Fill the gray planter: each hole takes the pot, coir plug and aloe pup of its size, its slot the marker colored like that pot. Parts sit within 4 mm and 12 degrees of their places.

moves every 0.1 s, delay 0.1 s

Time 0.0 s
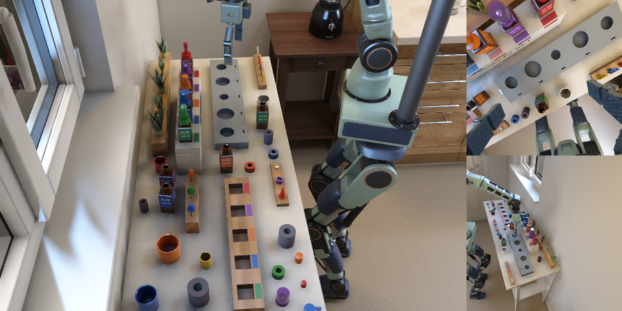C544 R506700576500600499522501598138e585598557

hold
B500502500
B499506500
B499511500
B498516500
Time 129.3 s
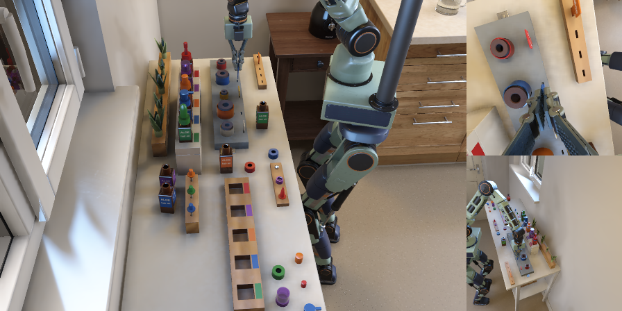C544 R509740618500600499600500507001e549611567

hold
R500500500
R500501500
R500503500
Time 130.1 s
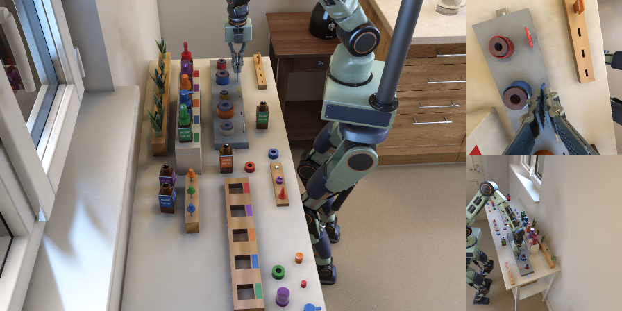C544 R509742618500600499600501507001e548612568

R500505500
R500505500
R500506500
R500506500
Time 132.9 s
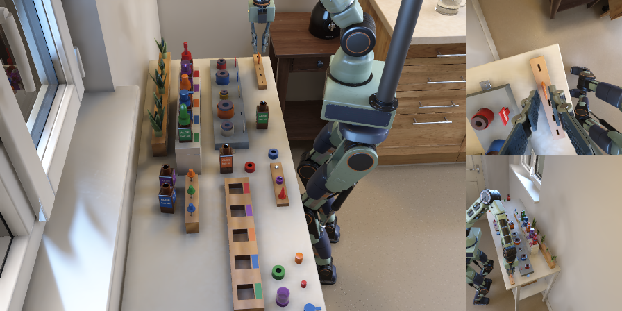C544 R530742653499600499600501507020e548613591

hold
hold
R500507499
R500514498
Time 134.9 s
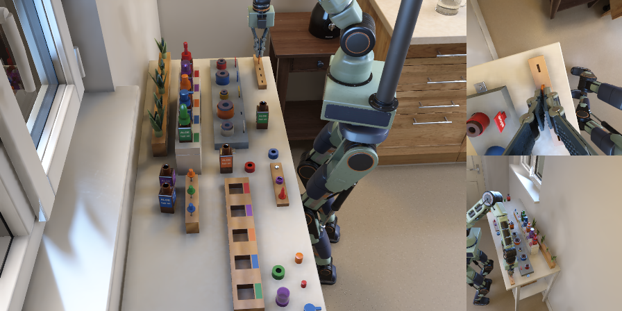C544 R530745652499600499600501507001e545616592

R495473475
R492479462
R490486454
R489492451
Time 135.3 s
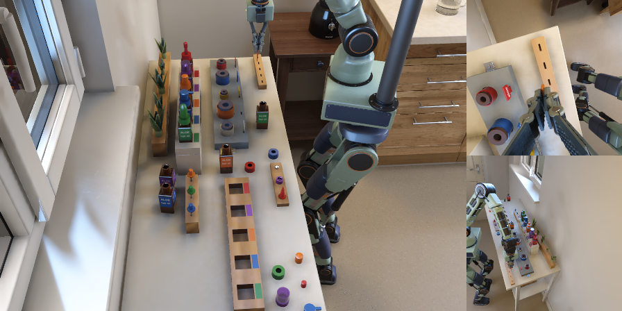C544 R528735640499600500600501507001e553608581

R489495450
R490497451
R489498450e516494476
R489499451e514496477
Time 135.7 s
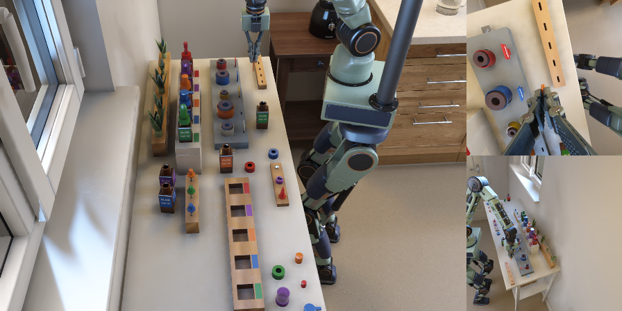C544 R523733618499600500600501507001e562603569

R489499451
R489500450
R489501450
R489502450
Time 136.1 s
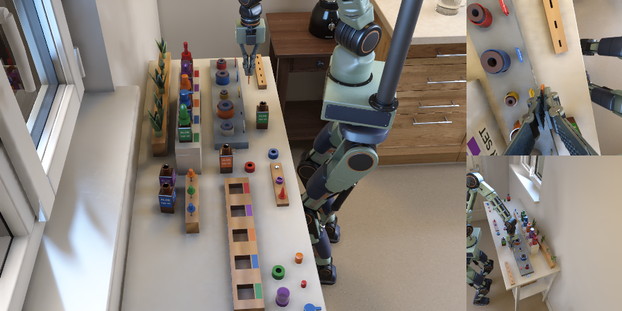C544 R518733596500600499600500507001e568601560

R489504451
R490509454
R491513458
R493515471
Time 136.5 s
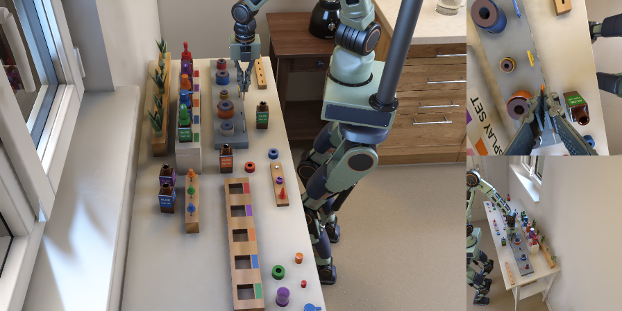C544 R514736575500600499600500507001e570603552

R496515484
R499510494
hold
hold
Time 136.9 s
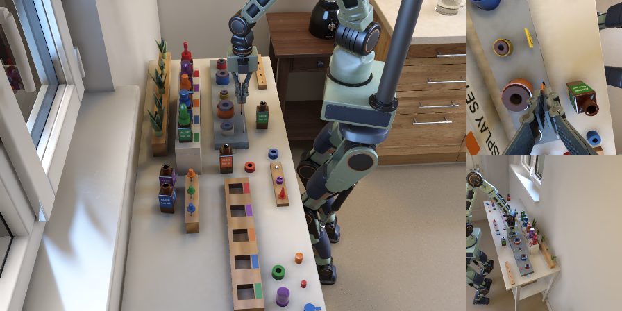C544 R513741569500600499600500507001e567605547

hold
hold
R500503500
R499505501
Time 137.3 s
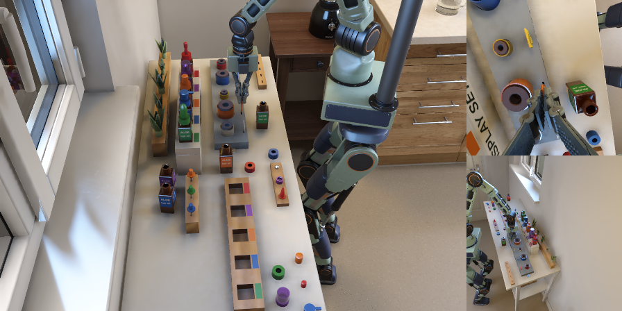C544 R513741569500600499600500507001e567605547

R499506501
R500505500
R501505500
R500506500
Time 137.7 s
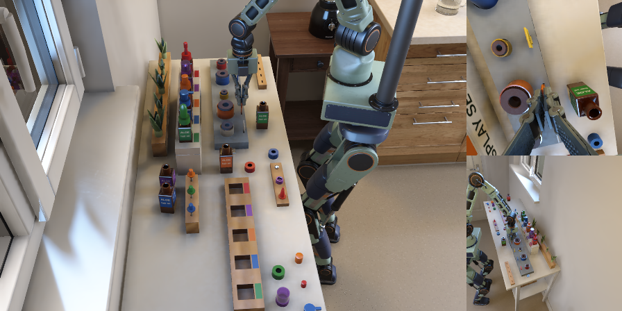C544 R513743569500600499600500507001e565606547

R500506500
R500506500
R500505500
R500505500
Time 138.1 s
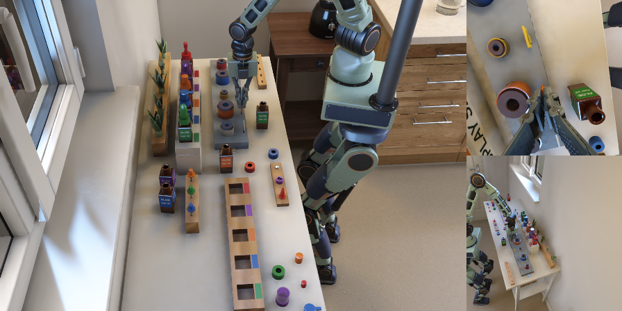C544 R513746569500600499600500507001e563608546

R500506500
R500505500500500500510e497503495
R500502500500500500507e499502496
hold
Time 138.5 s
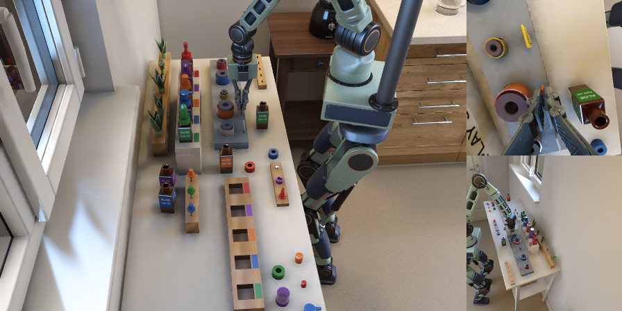C544 R513748569500600499600500507003e561609545

hold
hold
hold
R500486500
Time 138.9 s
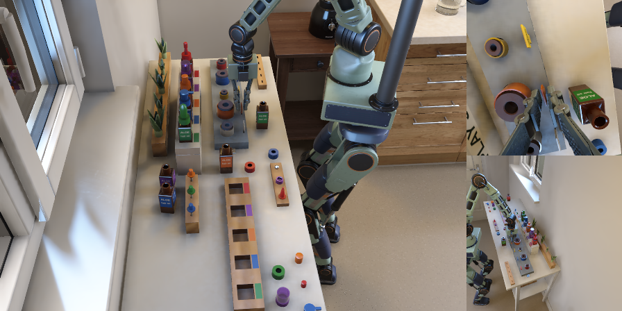C544 R513748569500600499600500507013e561609545

R498473502501499500500
R492466513504497501500
R484468525507496500527
R477472535509495500500
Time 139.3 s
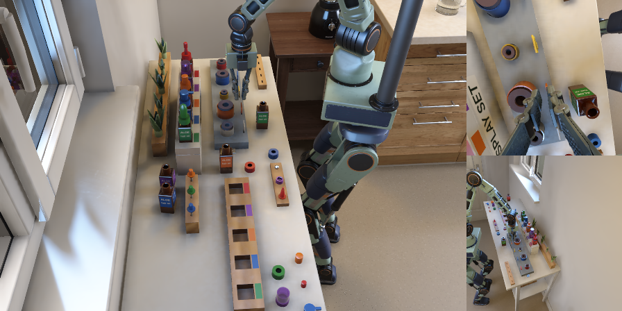C544 R511738571499600501600501509013e568605547

R472478542509495501500
R470483545509495501500
R469486545509495501500
R468488544509495502500
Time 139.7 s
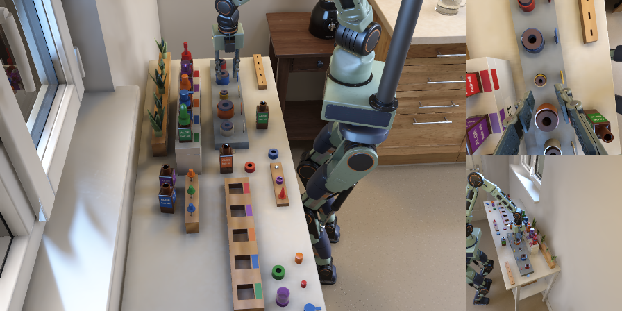C544 R498727591497599515599500517040e564606547

R467490543508495502500
R464490543508494502500
R462492539508494503500
R458494533508495503500e472520501
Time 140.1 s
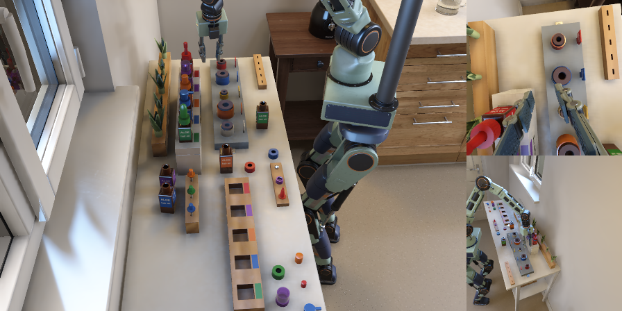C544 R483723609493596526597500525040e554612549

R454496530509495503500
R450500526509495503500
R450503523508494504500
R450507522508494504500
